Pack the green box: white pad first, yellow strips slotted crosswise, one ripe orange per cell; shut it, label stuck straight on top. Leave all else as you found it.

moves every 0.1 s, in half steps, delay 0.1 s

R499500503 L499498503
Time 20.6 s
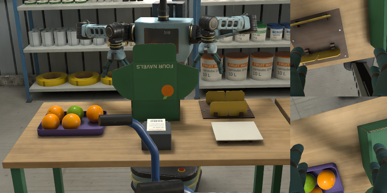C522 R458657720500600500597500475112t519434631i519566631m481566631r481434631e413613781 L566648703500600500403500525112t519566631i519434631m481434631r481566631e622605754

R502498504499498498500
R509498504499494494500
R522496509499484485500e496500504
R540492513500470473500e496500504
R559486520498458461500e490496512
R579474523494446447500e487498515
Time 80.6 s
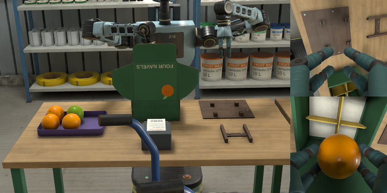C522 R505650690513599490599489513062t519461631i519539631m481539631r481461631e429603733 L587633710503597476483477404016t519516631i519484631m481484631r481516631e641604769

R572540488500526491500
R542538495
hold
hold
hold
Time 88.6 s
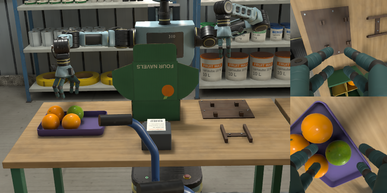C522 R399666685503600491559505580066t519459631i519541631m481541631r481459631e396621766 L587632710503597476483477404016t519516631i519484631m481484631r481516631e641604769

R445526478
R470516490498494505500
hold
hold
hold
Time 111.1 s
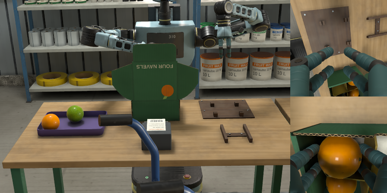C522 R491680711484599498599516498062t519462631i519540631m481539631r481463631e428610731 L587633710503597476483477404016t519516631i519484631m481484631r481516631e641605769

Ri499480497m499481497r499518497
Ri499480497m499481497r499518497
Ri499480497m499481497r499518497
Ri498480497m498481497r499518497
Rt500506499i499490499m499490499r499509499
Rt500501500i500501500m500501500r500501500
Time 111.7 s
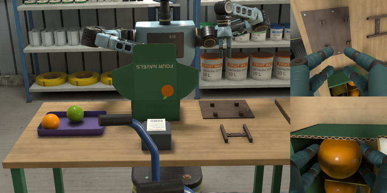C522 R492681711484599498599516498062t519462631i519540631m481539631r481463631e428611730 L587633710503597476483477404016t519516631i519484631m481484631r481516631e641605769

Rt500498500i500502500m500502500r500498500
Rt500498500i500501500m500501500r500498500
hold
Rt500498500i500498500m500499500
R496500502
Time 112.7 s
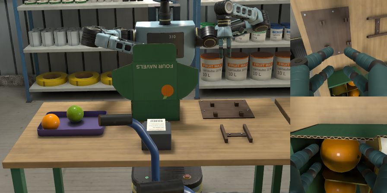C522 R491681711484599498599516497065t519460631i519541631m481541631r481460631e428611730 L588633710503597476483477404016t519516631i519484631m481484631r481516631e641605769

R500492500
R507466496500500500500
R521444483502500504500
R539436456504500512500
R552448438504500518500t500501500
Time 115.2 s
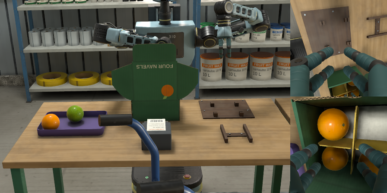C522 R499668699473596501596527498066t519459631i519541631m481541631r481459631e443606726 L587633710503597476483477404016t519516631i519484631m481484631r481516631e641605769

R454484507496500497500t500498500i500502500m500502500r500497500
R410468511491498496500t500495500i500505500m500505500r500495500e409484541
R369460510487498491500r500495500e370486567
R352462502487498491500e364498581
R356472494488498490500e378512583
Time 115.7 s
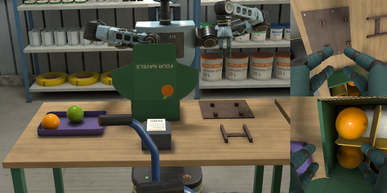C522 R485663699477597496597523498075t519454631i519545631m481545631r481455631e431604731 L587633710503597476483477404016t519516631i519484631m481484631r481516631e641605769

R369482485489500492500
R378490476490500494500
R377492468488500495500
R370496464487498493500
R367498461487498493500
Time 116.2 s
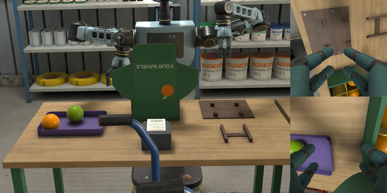C522 R458660695483598488599517497076t519454631i519546631m481546631r481454631e409608748 L587633710503597476483477404016t519516631i519484631m481484631r481516631e641605769

R364498460487498493500e452534569
R365498458487498493500e463526561
R368498459487498493500
R369500458487500493500
R374502458488500495500
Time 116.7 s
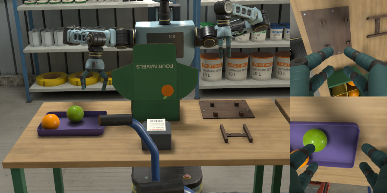C522 R430660686490597479600509497076t519454631i519546631m481546631r481454631e398615762 L587632710503597476483477404016t519516631i519484631m481484631r481516631e641605769

R377506454488500495500
R375512446487500496500
R372516436486498494500
R375522428486498494500
R383530426487500496500e517500454
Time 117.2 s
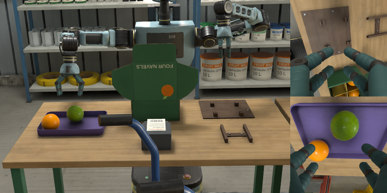C522 R404662674496596472600503498076t519454631i519546631m481546631r481454631e397619765 L587632710503597476483477404016t519516631i519484631m481484631r481516631e641605769

R402542433489500496500e522500451
R421548445490500498500
R449536465
hold
R491506496
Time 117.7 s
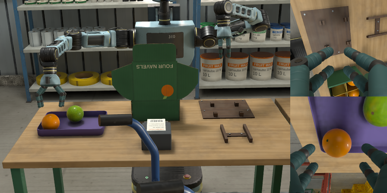C522 R387670662500594466600500499076t519454631i519546631m481546631r481454631e400620756 L587632710503597476483477404016t519516631i519484631m481484631r481516631e641605769

hold
hold
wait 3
R503496501
hold
hold
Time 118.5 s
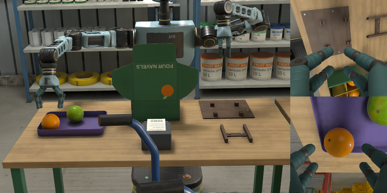C522 R386671661499594466600500498076t519454631i519546631m481546631r481454631e401620756 L587632710503597476483477404016t519516631i519484631m481484631r481516631e641605769

hold
R502522495t500501500i500499500m500499500r500501500
R501544488
R500562482
R501564479
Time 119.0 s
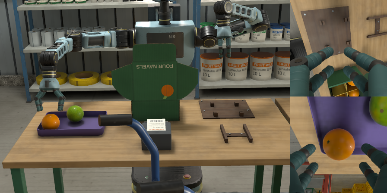C522 R386675660499594466600500498075t519454631i519545631m481546631r481455631e401621754 L587632710503597476483477404016t519516631i519484631m481484631r481516631e641605769

R502558481
R502548486
R501530493
hold
hold
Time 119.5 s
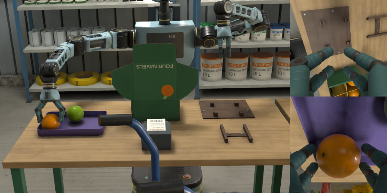C522 R386686656499594466600500498074t519455631i519545631m481545631r481455631e404625750 L587632710503597476483477404016t519516631i519484631m481484631r481516631e641605769

R501498502
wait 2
Rt500506500i500495500m500495500r500505500
hold
Rt500506500i500495500m500495500r500505500
Rt500501500i500498500m500499500r500501500
Rt500506500i500490500m500491500r500509500
Rt500511500i500482499m500482499r500517499
Rt500515498i500477497m500477497r500522497
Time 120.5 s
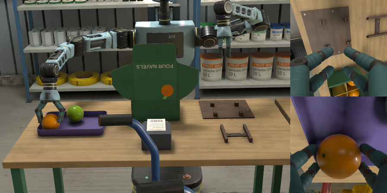C522 R386686656499594466600500498066t519459631i519541631m481541631r481459631e404625749 L587632710503597476483477404016t519516631i519484631m481484631r481516631e641605769

Rm500479497
hold
Rt500512499
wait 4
R502494504
hold
hold
hold
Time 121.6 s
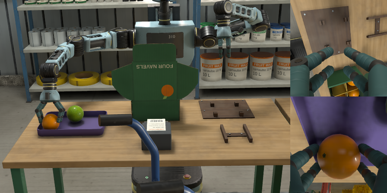C522 R386686656499594466600500498062t519462631i519539631m481539631r481461631e404625749 L587632710503597476483477404016t519516631i519484631m481484631r481516631e641605769

R501476502
R501452502
R501416502e503470501
R504390504e504460503
R515382513502500499500e502458504
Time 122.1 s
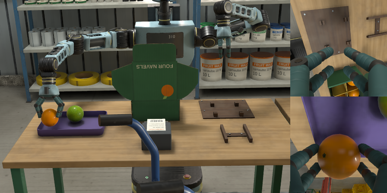C522 R386677656499594466600500498062t519462631i519539631m481539631r481461631e404623750 L587632710503597476483477404016t519516631i519484631m481484631r481516631e641605769

R531392522e496462513
R559422538505500497500
R585450554507500496500
R605470566507500496500
R613480574509500496500
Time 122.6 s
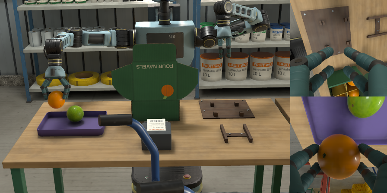C522 R396660662500595468600499498062t519462631i519539631m481539631r481461631e402616755 L587632710503597476483477404016t519516631i519484631m481484631r481516631e641605769

R615482574509500496500
R617484574511498495500
R616484572509498496500e492496520
R618486571511498495500e497488513
R619486568511498495500
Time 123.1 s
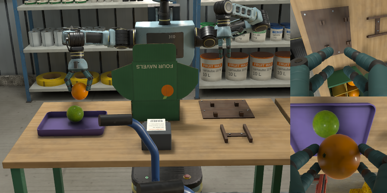C522 R420656677502596474600497498062t519462631i519539631m481539631r481461631e397617764 L587632710503597476483477404016t519516631i519484631m481484631r481516631e641605769

R621486563511498495500
R623488559511498495500
R625488554511500495500
R628490550511500495500
R630490545509498496500
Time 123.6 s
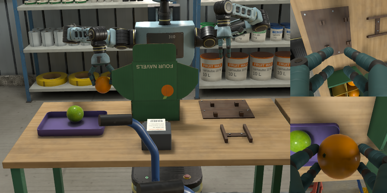C522 R446654689505598480600494498062t519462631i519539631m481539631r481461631e399614762 L587632710503597476483477404016t519516631i519484631m481484631r481516631e641605769

R631492542509498496500e539462447
R631492540509498496500
R631492540511500495500
R632492541511500495500
R631494540511498495500
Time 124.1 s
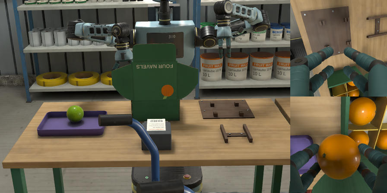C522 R473652697507599487600492498062t519462631i519539631m481539631r481461631e407607752 L587632710503597476483477404016t519516631i519484631m481484631r481516631e641604769

R633492539509498496500e574466438
R631492540509498496500e582466441
R631492540508500494500e587468446
R629494539510500493500e589474449
R618500535508500494500e587482455
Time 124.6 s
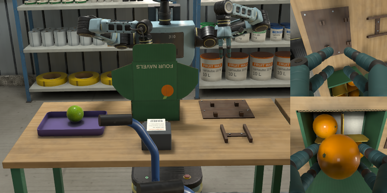C522 R501651705510599493599490498062t519462631i519539631m481539631r481461631e422600739 L587632710503597476483477404016t519516631i519484631m481484631r481516631e641604769

R597520530506498495500e573494463
R572538522504498496500
R541536515
R518520509503500496500
hold
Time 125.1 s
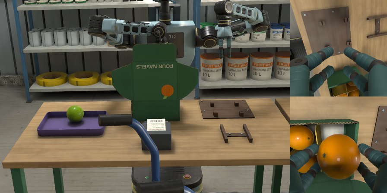C522 R518656710512599497599488498062t519462631i519539631m481539631r481461631e437598731 L588633710503597476483477404016t519516631i519484631m481484631r481516631e641605769

R500500504
hold
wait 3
R496500502
hold
R496500502
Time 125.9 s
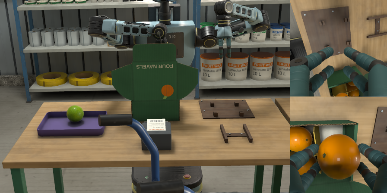C522 R518657710513599498599487498062t519462631i519539631m481539631r481461631e437599731 L587633710503597476483477404016t519516631i519484631m481484631r481516631e641605769

hold
hold
R497524504499500489500
R496550504500498478500
R496570504499498476500
R495574503500498482500e470542497
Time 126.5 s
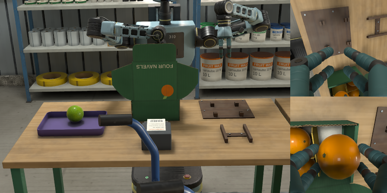C522 R518660710518598497598482498062t519462631i519539631m481539631r481461631e434601731 L588633710503597476483477404016t519516631i519484631m481484631r481516631e641605769

R497576504500500491500e487534493
R497572504e500526491
R499560503
R497544504
R497526504
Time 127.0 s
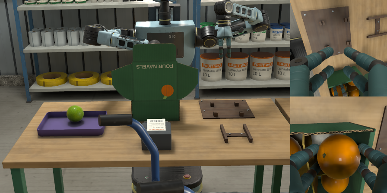C522 R518676710525597498597475498062t519461631i519539631m481539631r481461631e431609729 L587633710503597476483477404016t519516631i519484631m481484631r481516631e641604769

hold
hold
hold
hold
Rt500509500i501485499m501485499r501514499
Rt500503500i500495500m500495500r500505500
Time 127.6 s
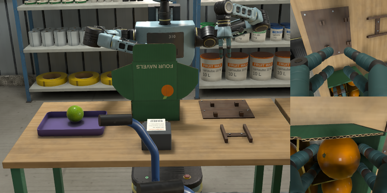C522 R518680710525597498597475498062t519461631i519539631m481539631r481461631e431610729 L587633710503597476483477404016t519516631i519484631m481484631r481516631e641604769

Rt500499500i500501500m500501500r500499500
Rt500498500i500502500m500502500r500498500
hold
R501498502
Ri500502500
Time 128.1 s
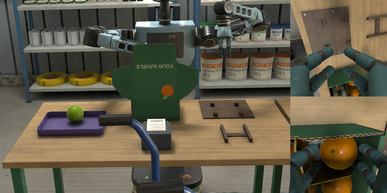C522 R517680710525597498597475498066t519459631i519540631m481540631r481459631e431610729 L587632710503597476483477404016t519516631i519484631m481484631r481516631e641604769

hold
Rm500502500
Ri500503500
hold
Rm500502500
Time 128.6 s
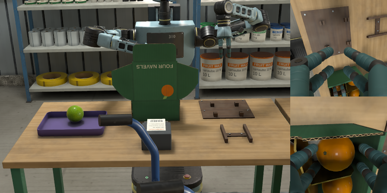C522 R517680710526597498597474498066t519459631i519540631m481541631r481459631e431610729 L587632710503597476483477404016t519516631i519484631m481484631r481516631e641604769

Rm500503500
Ri500504500
R499498503 L500498500t500499500r500499500
R495474503i500504499m500503499 L517494471499494503500
R490442503 L541490435497488508500
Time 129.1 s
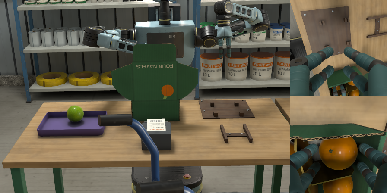C522 R517680710526597498597474498067t519459631i519541631m481542631r481459631e431610729 L587632710503597476483477404016t519516631i519484631m481484631r481516631e641604769

R489410496493488499500 L558486406496482511500
R491394491483476497500i500499500m500498500e480466523 L567486393495480512500
R492406488479466497500i500497501e484468521 L569484387494480510500
R494430487476462496500 L569484387492480511500
R496452487474460497500 L567482388492480511500
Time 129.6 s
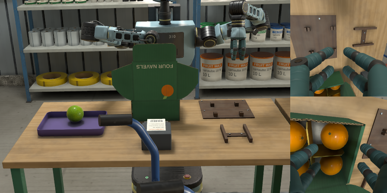C522 R516662709527596492596474514068t519459631i519543631m481542631r481459631e427605733 L600630689498597475497475403015t519515631i519484631m481484631r481515631e639604765

R495462485471456496500i500499500 L565484394492480511500e469476455
R493462481470452497500 L548488420
R493462481467448496500 L528492457495492503500
R493460481464444495500
R493462481464444495500e474508515
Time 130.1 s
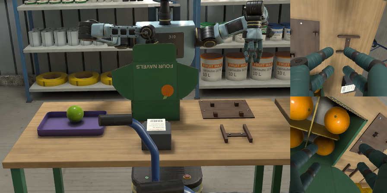C522 R515653704534592483584479551066t519459631i519541631m481541631r481459631e423604736 L610627672495596471509472404015t519515631i519484631m481484631r481515631e634600757

R492462479464444495500e474510515
R493462477462444496500e474510515
R493462477462442495500e476516514
R493462477462442495500
R493460477462444495500
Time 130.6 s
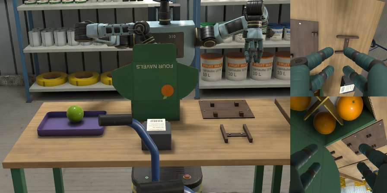C522 R514645699546585475554495584066t519459631i519541631m481541631r481459631e418607739 L611627671495595470509471405015t519515631i519484631m481484631r481515631e634600757

R493462477462444496500
R494462479462444496500
R494462479464444495500
R494472483473458495500
R496484491485476496500
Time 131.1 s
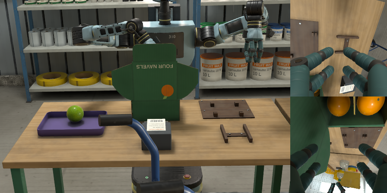C522 R513637694559577476516518597066t519459631i519541631m481541631r481459631e414611741 L610627671495595470509471405015t519515631i519484631m481484631r481515631e634600757

hold
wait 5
L496498502
hold
hold
hold
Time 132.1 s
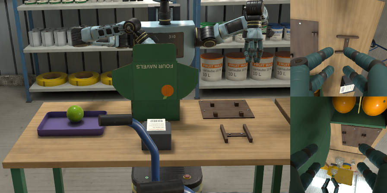C522 R513636693561575476510523597066t519459631i519541631m481541631r481459631e413613741 L610627671495595470509471405015t519515631i519484631m481484631r481515631e634600757

hold
B497495499
B492486496
B485474492
B479463489
B474454487
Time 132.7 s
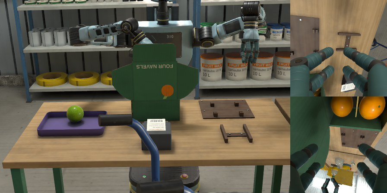C522 R507636696561576476511522597066t519459631i519541631m481541631r481459631e407613746 L604628673494595471508471405015t519515631i519484631m481484631r481515631e628600759

B470449485
B469447485
B470448485
B472451486
B475457487
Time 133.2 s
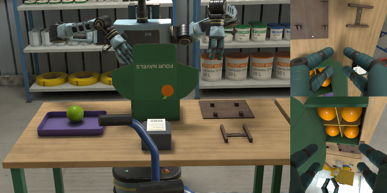C522 R473635715560575472516523596066t519459631i519541631m481541631r481459631e377613768 L569627686493595471503471404015t519515631i519484631m481484631r481515631e599600770

B480466490
B486476493
B493488496
L508504498
hold
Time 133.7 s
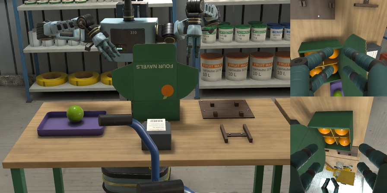C522 R453635726559575470520523595066t519459631i519541631m481541631r481459631e360613783 L547627695493595471499471404015t519515631i519484631m481484631r481515631e581600777

hold
hold
hold
hold
hold
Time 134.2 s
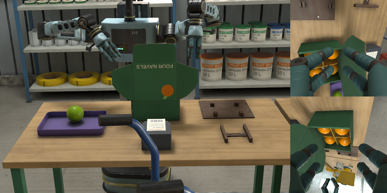C522 R454635726559575470520523595066t519459631i519541631m481541631r481459631e360613783 L549627694492595471500471404015t519515631i519484631m481484631r481515631e582600777

hold
hold
hold
R498498496t500502500i500499500m500498500r500501500 L498496496
R494496461t500512500i500488500m500487500r500512500 L495492462
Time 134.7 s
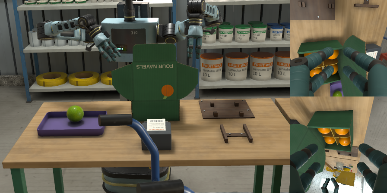C522 R454636726559575470520523595066t519459631i519541631m481541631r481459631e360613783 L549627694492595471499471404015t519515631i519484631m481484631r481515631e581600777

R489494420t500512500 L490490422
R485494389t500512500i500488500m500488500r500512500 L487490397
R484496378t500512500i500488500m500488500r500512500e551502450 L487494397499500498500
R483494377t500512500i500488500m500488500r500512500e561496447 L491502428
R484492378t500510500i500488500m500489500r500512500 L496508464
